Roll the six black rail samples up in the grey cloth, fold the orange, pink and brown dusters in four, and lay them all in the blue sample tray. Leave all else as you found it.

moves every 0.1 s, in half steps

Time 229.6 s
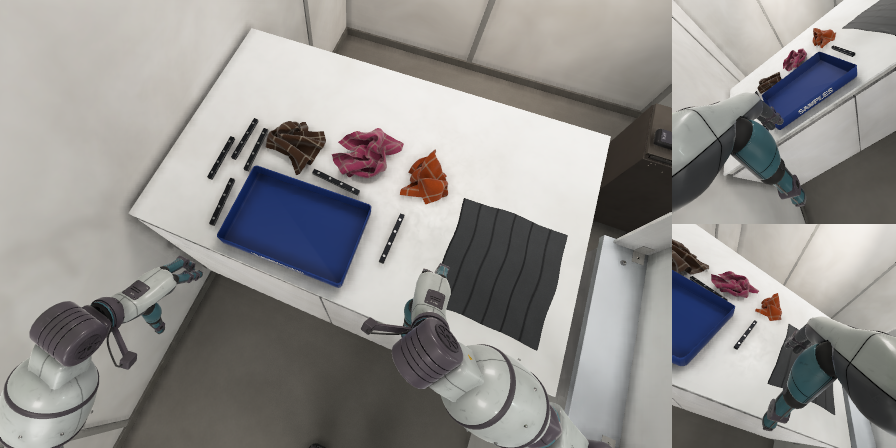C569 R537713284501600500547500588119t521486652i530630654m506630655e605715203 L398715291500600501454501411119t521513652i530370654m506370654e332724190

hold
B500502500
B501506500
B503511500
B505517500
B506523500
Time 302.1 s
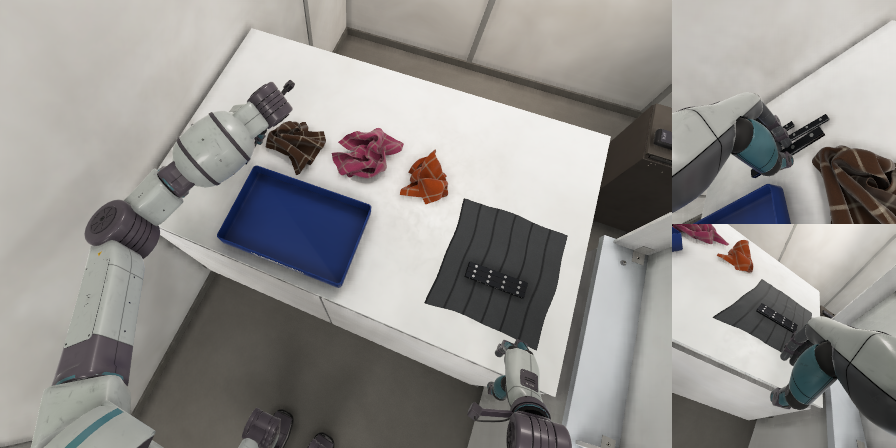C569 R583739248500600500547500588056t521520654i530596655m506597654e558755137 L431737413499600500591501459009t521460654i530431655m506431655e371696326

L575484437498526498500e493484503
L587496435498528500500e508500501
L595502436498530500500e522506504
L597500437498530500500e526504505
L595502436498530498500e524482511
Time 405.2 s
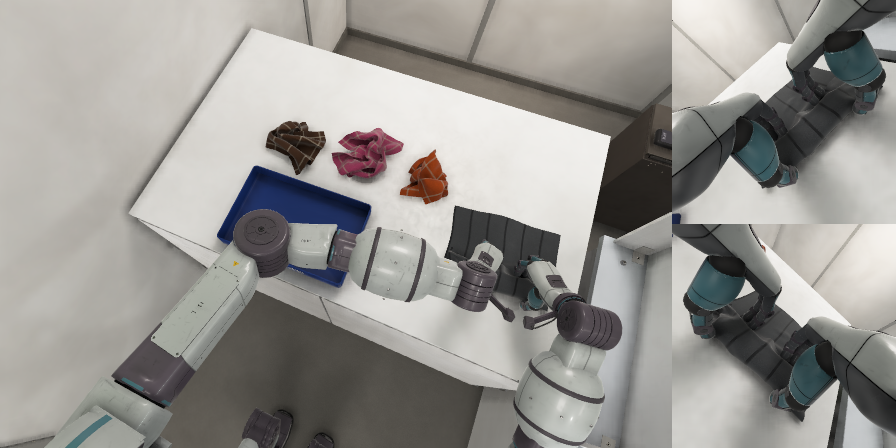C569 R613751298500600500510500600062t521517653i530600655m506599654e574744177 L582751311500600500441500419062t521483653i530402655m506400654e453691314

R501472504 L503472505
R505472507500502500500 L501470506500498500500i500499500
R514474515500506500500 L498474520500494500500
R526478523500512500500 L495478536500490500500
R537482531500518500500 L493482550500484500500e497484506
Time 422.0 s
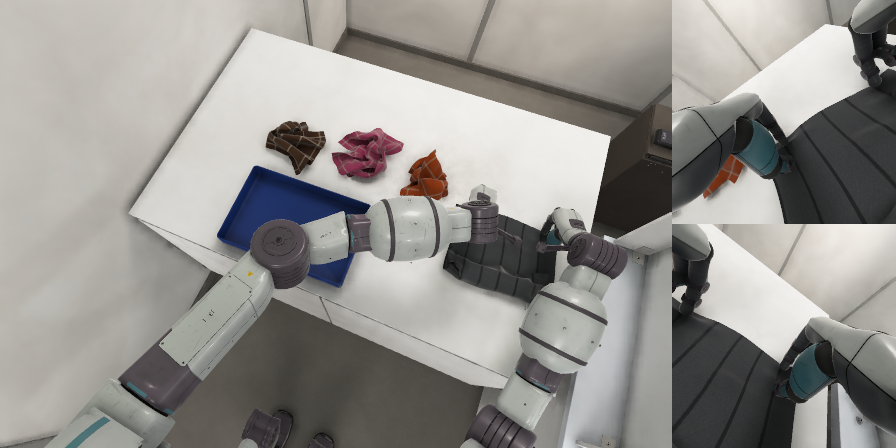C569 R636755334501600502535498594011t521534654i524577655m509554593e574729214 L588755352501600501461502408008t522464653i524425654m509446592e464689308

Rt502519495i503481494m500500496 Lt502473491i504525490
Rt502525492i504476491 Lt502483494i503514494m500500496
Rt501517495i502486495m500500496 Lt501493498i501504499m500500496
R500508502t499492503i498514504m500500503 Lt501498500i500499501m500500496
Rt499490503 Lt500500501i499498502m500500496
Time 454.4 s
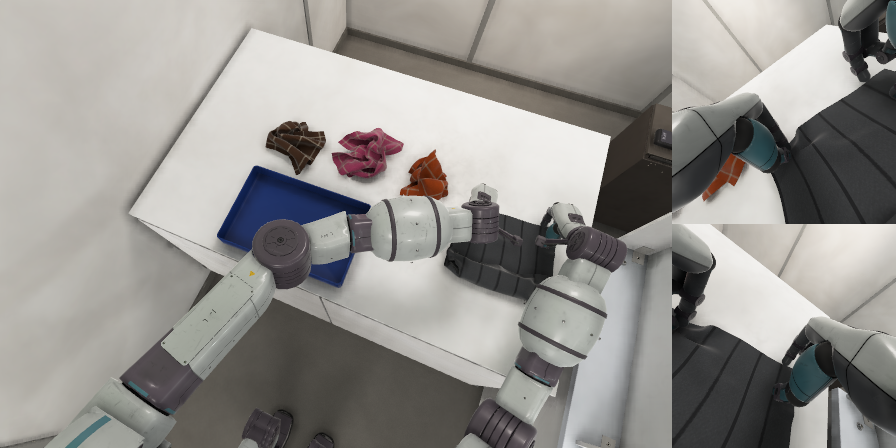C569 R635754336500600501535499594022t521528653i523588654m509554593e574728216 L589755353501600503461503408000t520451652i526439654m509445578e464689307

R500510502
R502514502
R502516502
R502514500
R500518500
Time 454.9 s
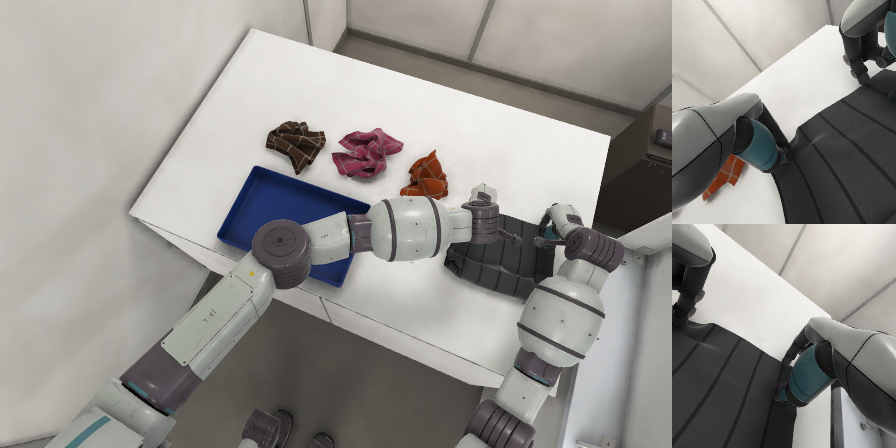C569 R635756337500600501535499594022t522528653i523588654m509554593e573728216 L589755353501600503461503408000t520451652i526439654m509445578e464689307

R500522500t500501500
R500526502t500506499i500495499m500500498
R502528502t501512498i501489498m500499496
Rt501515497i501487497
Ri501491498m500500496
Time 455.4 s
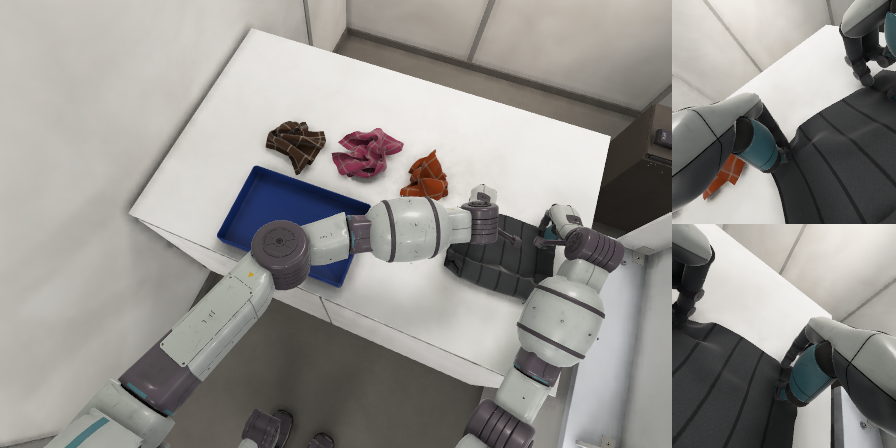C569 R635756336500600500535500594012t521533652i524578653m509553590e573728217 L589755353501600503461503408000t520451652i526439654m509445578e464689307

Rt501509499i500498500m500500496
Rt500503500i499503501m500500496
Rt500500501i499505502m500500496
Rm500500496
Rt500499501i499504501m500501498
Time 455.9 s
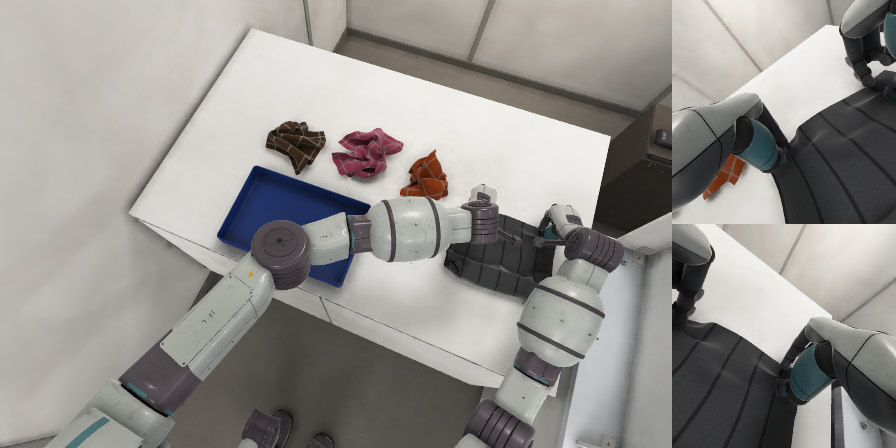C569 R635756336500600500535500594009t522537652i524578653m509554584e573728217 L589755353501600503461503408000t520451652i526439654m509445578e464689307

Rm500501500
Rt500499501i499503501m500501503
Rt500498501i499503501m500500504
hold
Rt500502500i500499500m499500503
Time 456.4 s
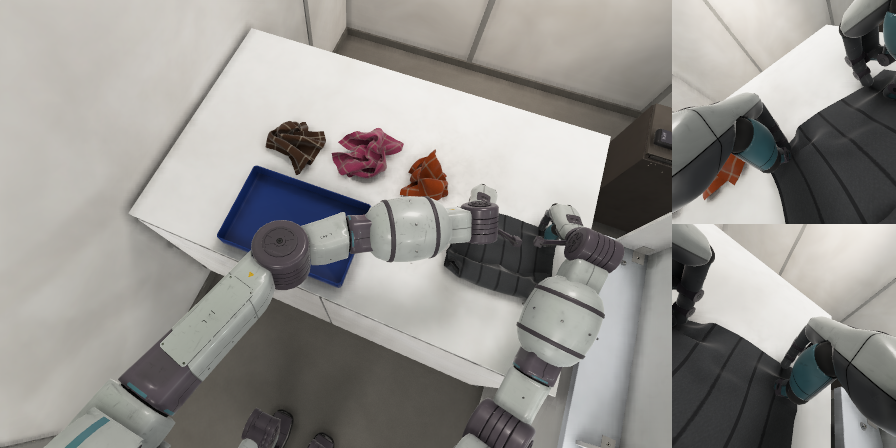C569 R635756337500600501535499594010t521536652i523580654m509554586e573728217 L589755353501600503461503408000t520451652i526439654m509445578e464689307

Rt501514497i502487497m500500501
Rt503527491i504475491m500500498
Rt504535487i506469487m500500496
Rt504530488i504478490
Rm500500496
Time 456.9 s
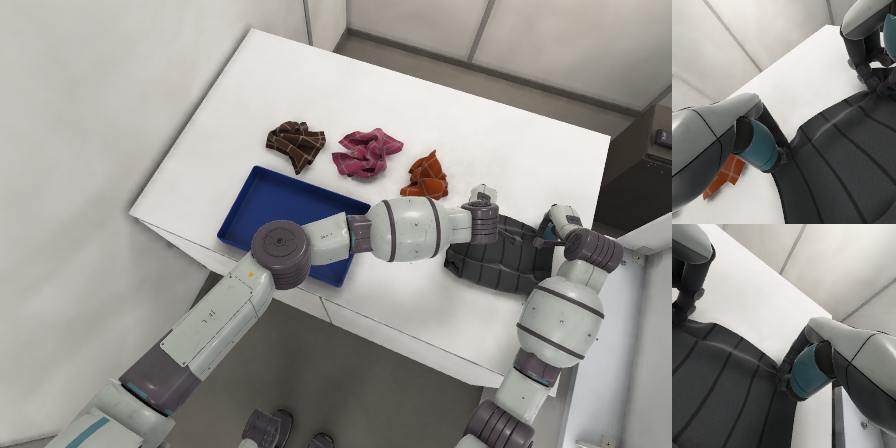C569 R635756336500600500535500594000t522547650i526566650m509554584e573728216 L589755353501600503461503408000t520451652i526439654m509445578e464689307

Ri504480491m500500496
Rt503527489i503478490
Rt503528488i503477489m500501497
Rt504529488
Ri505476489
Rt504530487
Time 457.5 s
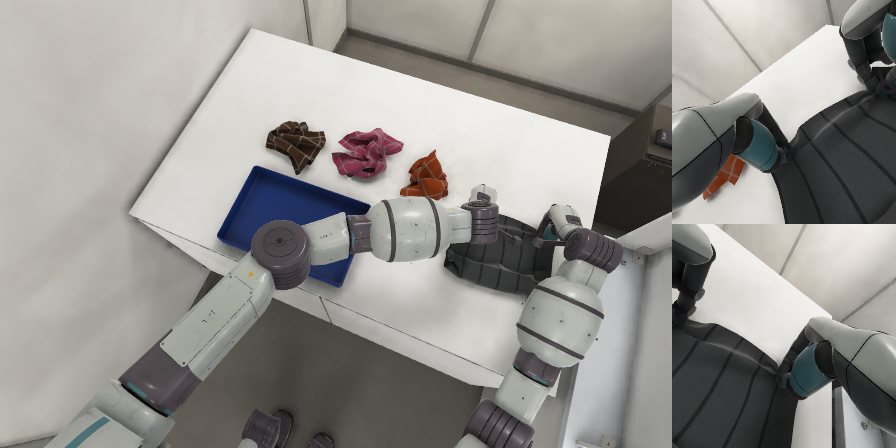C569 R635756336500600501535499594000t522548651i525566651m509555579e573728216 L589755353501600503461503408000t520451652i526439654m509445578e464689307

Ri505475488
Rt504531486i505474487
hold
Rt504532486
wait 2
Ri505473486
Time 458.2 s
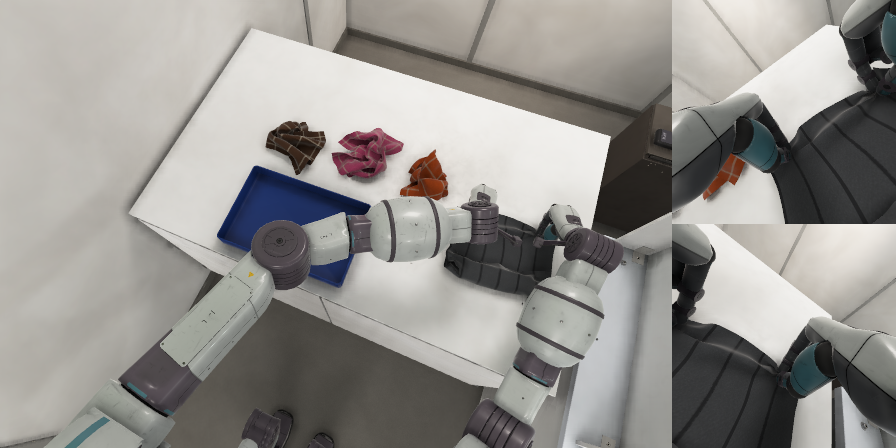C569 R635756336500600501535499594000t522548651i526565652m509555579e573728217 L589755353501600503461503408000t520451652i526439654m509445578e464689307

Rt504532485
hold
hold
hold
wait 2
R502522500 L502506502
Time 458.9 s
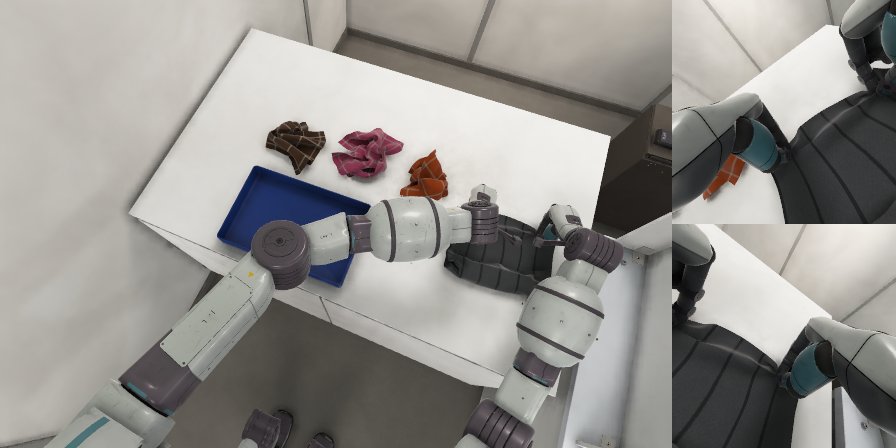C569 R635756336500600501535499594000t521548651i526565652m509555579e573728217 L589755353501600503461503408000t520451652i526439654m509445578e464689307

R502518498 L500504500498498500500
R501510494 L499498496
R500504490t505531486 L499494492498498502500
R500498490498498502500 L498488489
R498490489i505471485 L498486489498498502500
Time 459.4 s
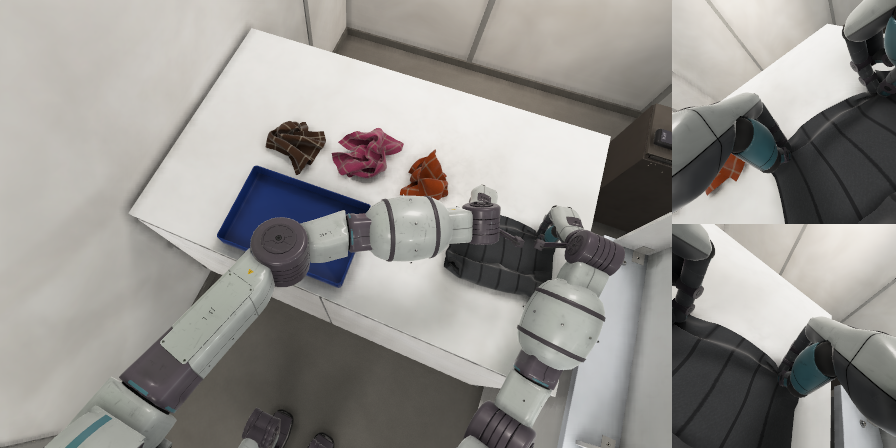C569 R635756335500600501535499594000t520551651i525567653m509555579e574729215 L588754352501600502462502407000t520451652i526439654m509445578e463689308

R496484489t506531486i506470485 L496486491
R496482489 L496486489
R495478485500498500500i506468484 L493482484498500502500
R493474480t506531485 L493476482
R492472476 L491472480
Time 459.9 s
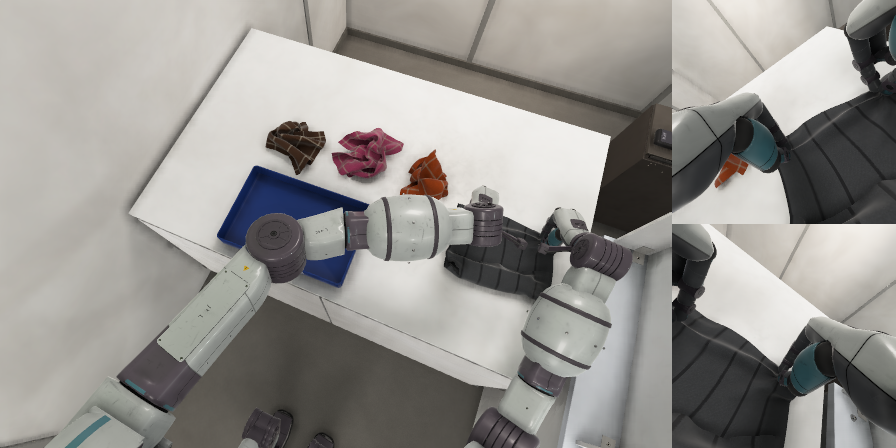C569 R634751332500600501534499594000t520551651i525567654m509555579e575730212 L587749348500600500463500407000t520451652i526439654m509445578e461687310

R492472476 L492472478
R493472474t506532485 L492472478t505472488i506526486m500499498e490484510
R493472474 L494474479t504479492i504519491m500499497e488480510
R491474472 L492472478t503486495i503512495m500499497
R489474472i507467483 L490474476t502493497i502504498m500499497
